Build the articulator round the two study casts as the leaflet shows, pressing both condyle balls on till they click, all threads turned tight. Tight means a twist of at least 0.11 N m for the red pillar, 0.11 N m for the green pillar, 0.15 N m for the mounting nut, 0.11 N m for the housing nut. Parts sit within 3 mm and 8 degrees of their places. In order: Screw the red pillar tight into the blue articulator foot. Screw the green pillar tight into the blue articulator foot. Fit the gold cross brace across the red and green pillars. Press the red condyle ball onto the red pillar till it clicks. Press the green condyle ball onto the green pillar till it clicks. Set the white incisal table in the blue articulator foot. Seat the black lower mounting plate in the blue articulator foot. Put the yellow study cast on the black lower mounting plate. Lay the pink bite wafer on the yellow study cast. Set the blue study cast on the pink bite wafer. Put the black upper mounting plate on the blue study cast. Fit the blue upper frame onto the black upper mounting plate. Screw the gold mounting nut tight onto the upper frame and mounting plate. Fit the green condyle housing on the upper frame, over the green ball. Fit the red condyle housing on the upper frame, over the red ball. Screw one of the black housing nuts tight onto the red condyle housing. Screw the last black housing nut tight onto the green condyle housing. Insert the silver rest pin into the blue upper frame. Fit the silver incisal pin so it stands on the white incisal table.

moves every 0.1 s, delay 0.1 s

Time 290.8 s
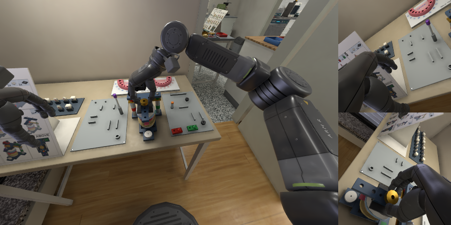C547 R479563329500600500400500499022t514528624i524565625m506565625r490540564l479539558e574537313 L424553290500600501537501407074t515498624i524409626m507408625r490460566l479461559e371521221

R500499499500553500500t503512497i499492498r500500497l501500497
R500499499500555500500t503513497i499491498m500494498
R500499498501556500500t503514496m500494498r500500497l500500498e481468496
R500499498501557500500r500501497l500500498
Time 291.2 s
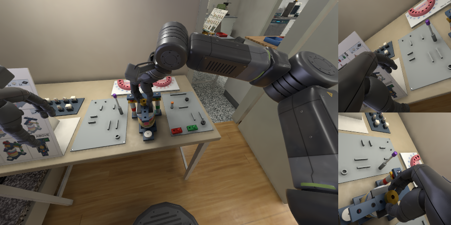C547 R479563329501600499425501566022t514528624i524565625m506565625r490540561l479539555e577527311 L424553290500600500537501407074t515498624i524409626m507408625r490460566l479461559e370521221

R500499499501559500500l500501498e457470497
R500499499501561500500r500501498l500501498e448469494
R500499499501561499500e443473492
R500500499500562499500t504514497r500501498l500501499e440477489
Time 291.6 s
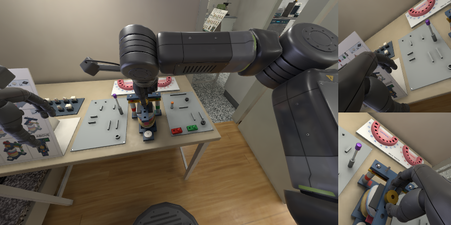C547 R479563329499600500495500600021t514529624i524565626m507565625r490541558l479540552e563515309 L424553290500600500537500407074t515498624i524409626m507408625r490460566l479461559e371521221

R500500499500562499500e441476483
R501499500500561499500e444480480
R500499500500560499500e449501489
R500499500500543499500e466515499
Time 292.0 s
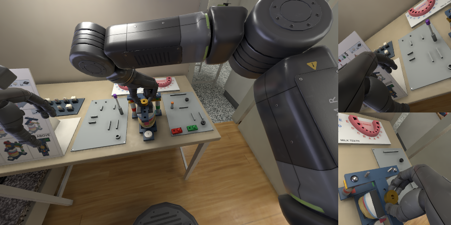C546 R479563330500600500570501572021t514528625i524565626m507565625r490542556l478541551e542506304 L424553290500600500537501407074t515498624i524409626m507408625r490460566l479461559e371521222

R501499499500521499500
hold
R502499498500501500500
Rt503510497i498493498m499496499r500501499l500501499
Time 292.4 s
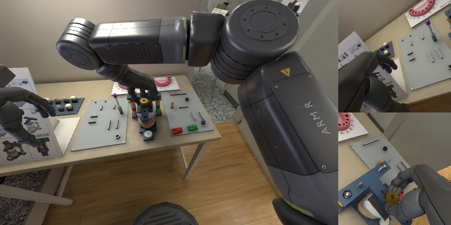C547 R479563329500600500587500549021t515528625i524565626m507565625r490542556l478541551e534509303 L424553290500600500537501407074t515498624i524409626m507408625r490460566l479461559e371521222

hold
hold
Ri499493498m500497499
R501499499
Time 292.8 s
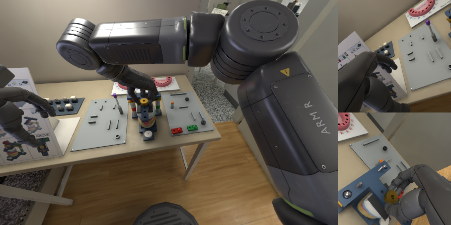C547 R479563329500600500587500549022t516528624i523565626m506564625r490543556l478542550e533509303 L424553290500600501537501407074t515498624i524409626m507408625r490460566l479461559e371521221

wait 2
Rt501509498
Rt501505499i500497499m500499499
R501499499500499500500t500499500i500501500m500501500
hold
R501499500500495500500t500498500i500502500m500502500
R501499500500476501500t500498500i500502500m500502500e514485496
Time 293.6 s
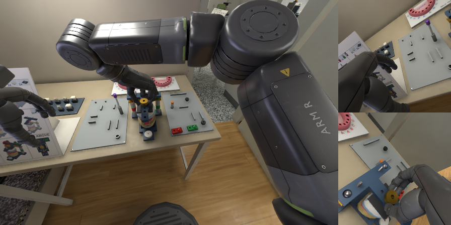C547 R479563329501600500586500550025t516527624i524567626m506566625r490543556l478542550e533509303 L424553290500600501537501407074t515498624i524409626m507408625r490460566l479461559e371521221

R502499499500456501500t500498500i500502500m500503500e529470490
R503498498500443500500
R503498498500441500500
R502499499500440500500r500498504l500498504
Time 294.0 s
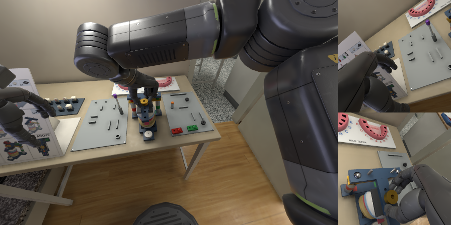C547 R479564329500600500553500585029t515525624i524569626m506569625r490543556l478542550e544502301 L424553290500600501537501407074t515498624i524409626m507408625r490460566l479461559e371521222

R501499500500440501500r500499503l500499503
R501499499500440501500r500498507l501498506
R502499499500440501500l501500503e551528508
R502499499500443501500r500500504l500500503
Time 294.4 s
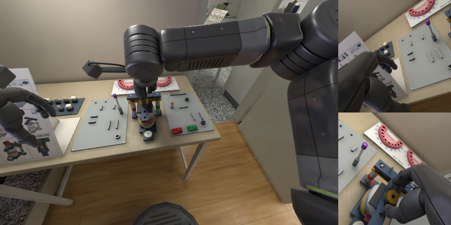C547 R479564329501600500474501597029t515525624i524569626m506569625r490541559l478540554e565508305 L424553290500600500537500407074t515498624i524409626m507408625r490460566l479461559e371521221

R502498500500446501500r500500502l500500502
R501499501499448501500r500500502
R501499501500449501500m501500500
R501499501500449501500t500504500i500494500m501496500r500500502l501499502e495552516
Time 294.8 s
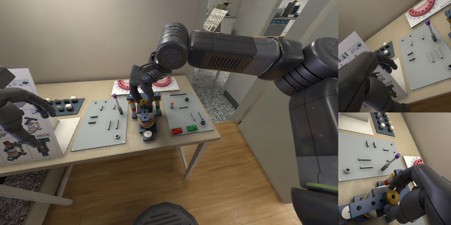C547 R479564329501600500411501545030t515525624i524569626m506569625r490540564l478540558e578520308 L424553290500600501537501407074t515498624i524409626m507408625r490460566l479461559e370521221

R501499500500447500500t500505500m500495500e481553517
R502500500499450500500i500493500m500495500
R501499500500467501500t500501500i499497499m500499500
R501499499500492501500t500507498i499496498m500498498r500500499l500500499
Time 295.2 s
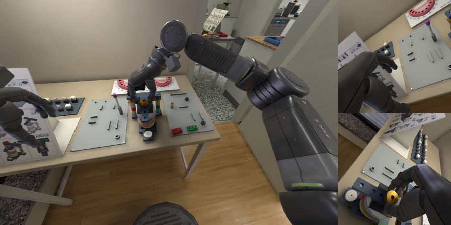C547 R479563329500600500402500480023t516527625i524565626m506566626r490540566l479539559e573537314 L424553290500600501537501407074t515498624i524409626m507408625r490460566l479461559e371521221

R502499499500522500500t499511497i499495498m500497498r500500497l500500497
R502500499500543499500i499496499l501500497
R502499498501552500500t501510498i499495499m500495499r500500497e519474491
R501499498501554500500t502511497i499494498m499493498r500500497l501501497
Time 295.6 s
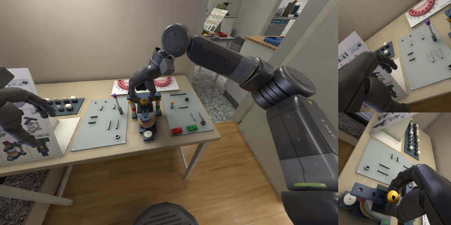C547 R479563329501600500401501512022t514529624i524564625m507567625r490540563l479539557e576536313 L424553290500600501537501407074t515498624i524409626m507408625r490460566l479461559e370521221

R500499499500554501500t502512497i499493498
R500499499500555501500t502513496m499492497r500500497
R500499499500556500500r500500497l500500498e472469498
R500499499500558500500l500500498
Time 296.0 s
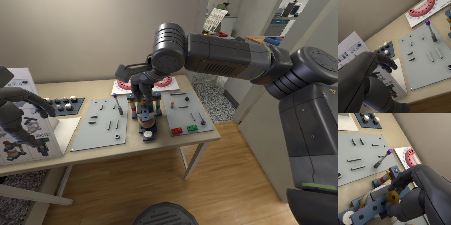C547 R479563329500600500434500575021t515529624i524564625m506566625r491540560l479540554e576525311 L424553290500600501537501407074t515498624i524409626m507408625r490460566l479461559e371521221

R500499499500561500500m500493498r499501497l500500498e450469495
R500499499500561500500e445471492
R501499499500561499500
R501499498500561499500r500501499l500501499e442475484
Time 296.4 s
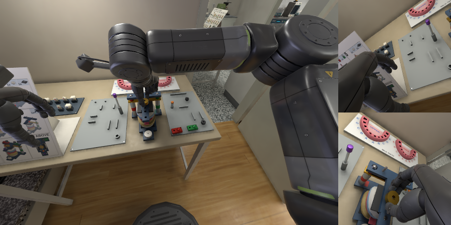C547 R479563329499600500499500600021t515529624i524564625m506566625r490541557l479540552e559513308 L424553290500600500537500407074t515498624i524409626m507408625r490460566l479461559e371521221

R501499499500562499500e442477480
R500498499500561500500
R500499498500549500500t501507499i499496499m500496499e462514498
R501499498500526500500t499500500i500499500m500499500l500499501
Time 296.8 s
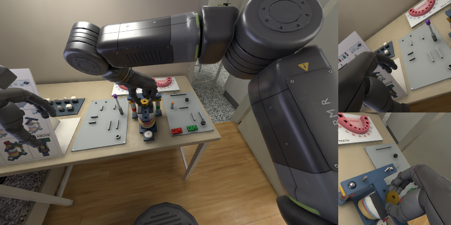C546 R479564330500600500579500561021t515529624i524564625m506566625r490542556l479541551e538506303 L424553290500600501537501407074t515498624i524409626m507408625r490460566l479461559e371521222

Rt500499500i500501500m500501500r500499500
Rt500499500i500502500m500502500
R501499498500486500500t500498500i500503500m500502500e506493498
R501499499500465500500m500502500e521475491
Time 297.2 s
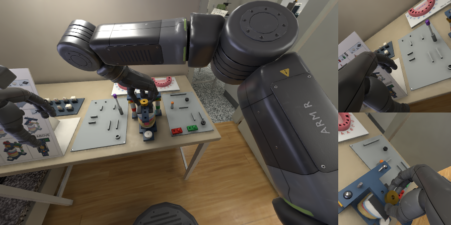C547 R479564329500600500586500551025t515527624i524566626m506568625r490541557l478540552e534510303 L424553290500600501537501407074t515498624i524409626m507408625r490460566l479461559e371521222

R502499500500448500500e536472492
R503498499500441500500m500500499
R503499499499439500500i500501500r500500503l500500502
R502499499499440500500r500500504l500500503
